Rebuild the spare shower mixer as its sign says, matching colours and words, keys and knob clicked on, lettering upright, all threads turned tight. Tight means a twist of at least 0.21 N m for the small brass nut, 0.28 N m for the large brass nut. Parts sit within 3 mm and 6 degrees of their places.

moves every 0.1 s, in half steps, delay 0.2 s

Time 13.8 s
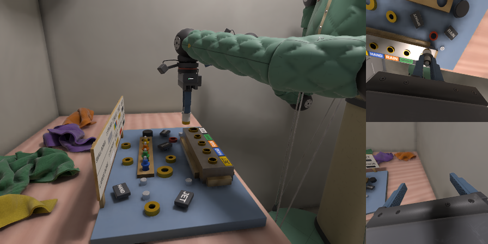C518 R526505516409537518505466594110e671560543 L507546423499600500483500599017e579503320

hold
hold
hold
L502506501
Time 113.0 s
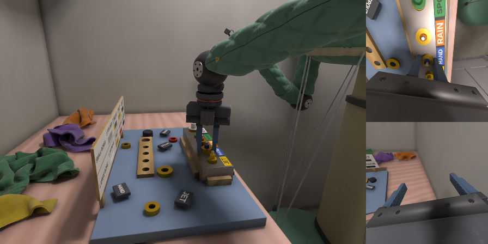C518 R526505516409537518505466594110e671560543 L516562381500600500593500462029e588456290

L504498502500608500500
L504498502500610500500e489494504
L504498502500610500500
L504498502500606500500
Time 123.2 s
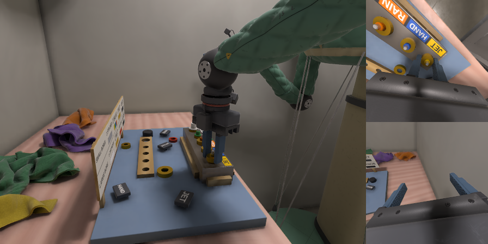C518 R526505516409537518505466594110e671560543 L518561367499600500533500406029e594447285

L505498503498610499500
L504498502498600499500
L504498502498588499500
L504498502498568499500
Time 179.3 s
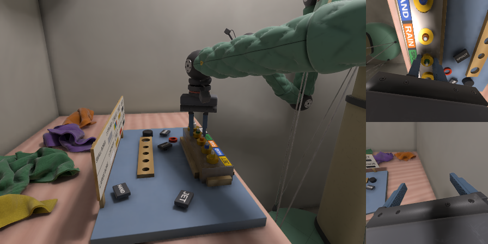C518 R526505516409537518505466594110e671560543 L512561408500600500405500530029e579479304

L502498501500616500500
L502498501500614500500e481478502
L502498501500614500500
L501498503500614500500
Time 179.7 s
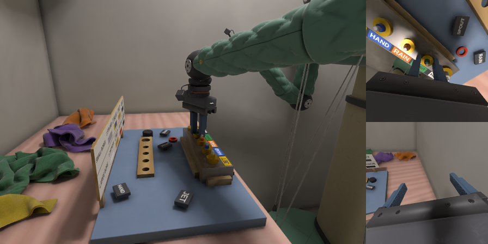C518 R526505516409537518505466594110e671560543 L512561408500600500459500591029e576475303

L501498503500614500500
L502498501500614500500e483480503
L502498501500614500500
L502498501500612500500
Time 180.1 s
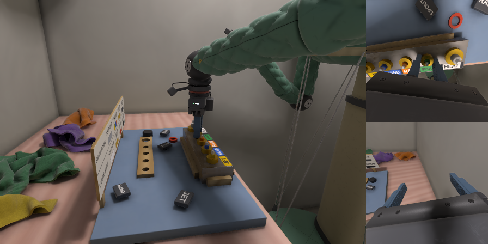C518 R526505516409537518505466594110e671560543 L512561407500600500552500586029e573470303

L502498501500616500500e485482504
L502498501500614500500
L501498503500612500500
L501498503500616500500e485482504
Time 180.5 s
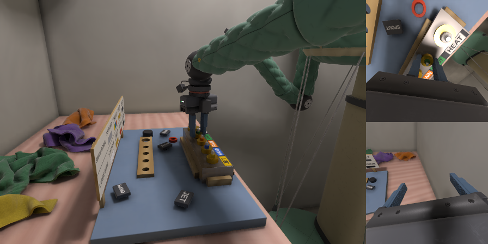C518 R526505516409537518505466594110e671560543 L512561407500600500596500529029e571466303

L501498503500614500500
L502498501500614500500
L502498501500614500500
L502498501500616500500e484480506
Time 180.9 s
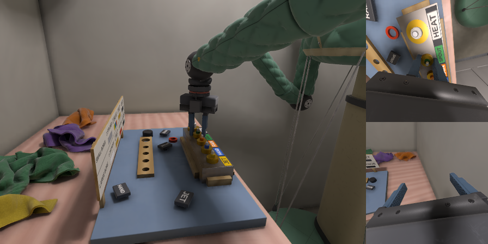C518 R526505516409537518505466594110e671560543 L512561407500600500585500447029e569462304

L502498501500614500500
L501498503500614500500
L502498501500614500500
L502498501500612500500e483482508
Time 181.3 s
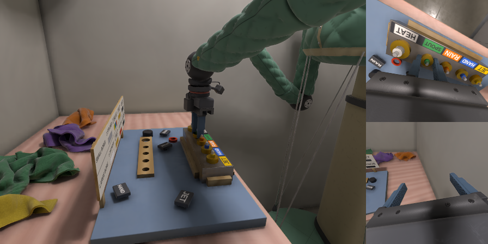C518 R526505516409537518505466594110e671560543 L512561408500600500504500400029e566458304

L502498501500604500500
L502498501500594500500
L502498501500574500500
L502498501500552500500
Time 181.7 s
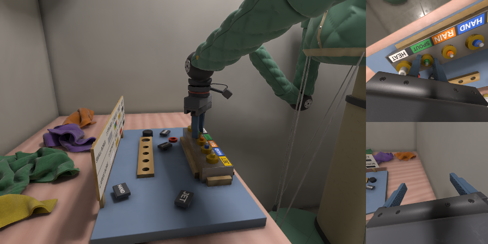C518 R526505516409537518505466594110e671560543 L512561408500600500439500421029e564454305

L502498501500528500500
hold
hold
L502498501500488500510
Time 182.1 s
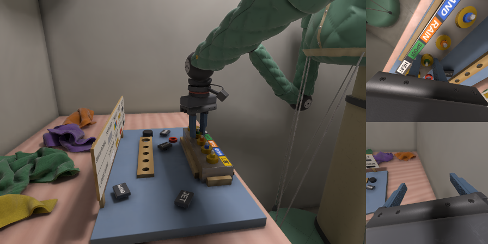C518 R526505516409537518505466594110e671560543 L512561408500600500416500445029e564454305

L502498501500472500507
L502498501500446500500e498506504
L504498502500418500500
L503496504500400500500
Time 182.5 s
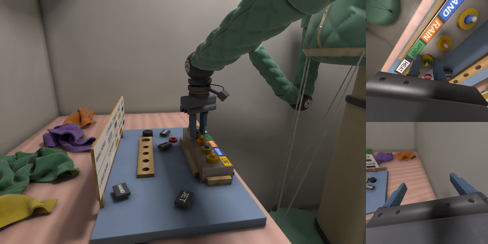C518 R526505516409537518505466594110e671560543 L512561407500600500425500433038e564454305

L503496504498390499500
L503496504498388499500
L502498501499388502500e506518501
L502498501499386502500
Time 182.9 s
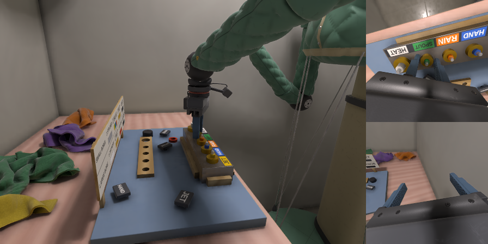C518 R526505516409537518505466594110e671560543 L512561408500600500492500400036e566459304

L502496501500384500500
L504498502500386500500e506516501
L502496501500386500500
L501496503500388500500
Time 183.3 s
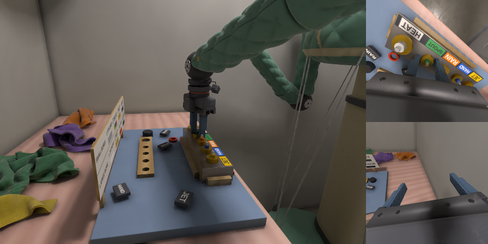C518 R526505516409537518505466594110e671560543 L512561407500600500570500428036e568462304

L504498502500388500500
L502498501500386500500
L502498501498384499500e505518503
L501496503498384499500
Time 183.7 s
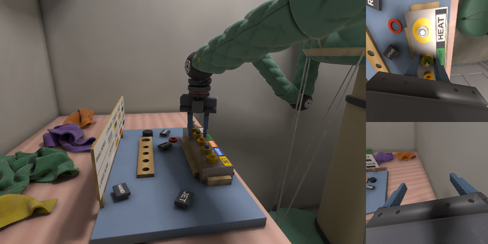C518 R526505516409537518505466594110e671560543 L512561407500600501599500515036e571466303

L501496503499386502500
L504498502499388502500
L504496502500386500500e508520502
L504496502500386500500
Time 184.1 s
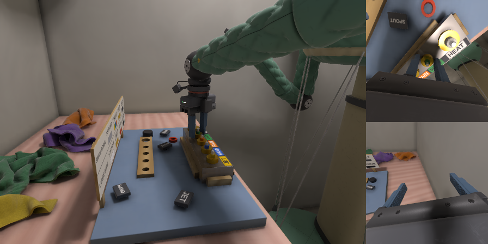C518 R526505516409537518505466594110e671560543 L512561408500600500553500585036e574471303

L502498501500384500500
L502498501500386500500e509522504
L501496503500388500500
L501496503499388502500
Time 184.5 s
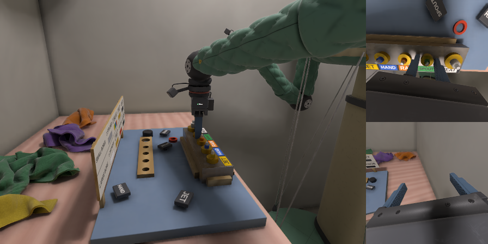C518 R526505516409537518505466594110e671560543 L512561407500600500481500598036e576475303

L504498502499388502500e511522505
L504498502500388500500
L503496504500396500500
L504498502500406500500e508522506
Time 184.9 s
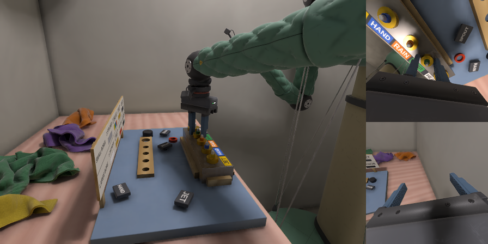C518 R526505516409537518505466594110e671559543 L512561407500600500409500542036e579479304

L502496501499428502500
L500496500499452502486
L502498501500484500500
L502498501500514500500
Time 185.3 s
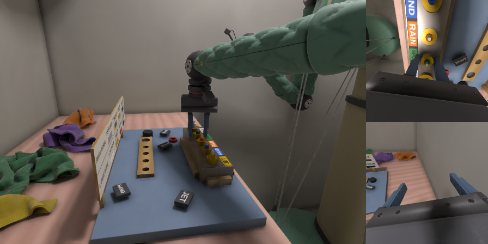C518 R526505516409537518505466594110e671560543 L512561408500600500400500491036e581483305

L502498501500548500500
L502498501500576500500e485482499
L502498501500598500493
L502498501500610500500
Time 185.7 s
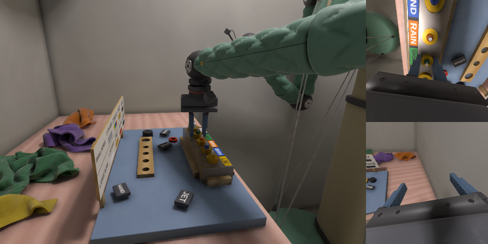C518 R526505516409537518505466594110e671560543 L512561408500600500400500510029e580481304

L502498501500612500500
L502498501500612500500e482478500
L502498501500614500500
L502498501500614500500
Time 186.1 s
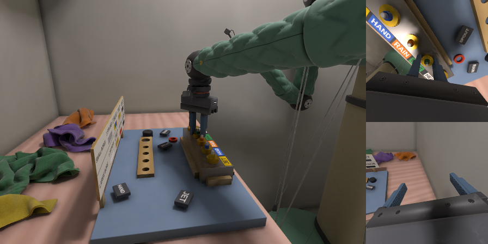C518 R526505516409537518505466594110e671560543 L512561408500600500447500585029e577476304

L502498501500614500500e484478501
L502498501500614500500
L502498501500614500500
L502498501500612500500
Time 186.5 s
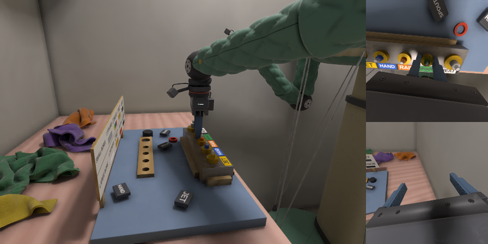C518 R526505516409537518505466594110e671560543 L512561407500600500530500595029e574471303

L502498501500614500500e483478503
L502498501500614500500
L502498501500612500500
L502498501500614500500
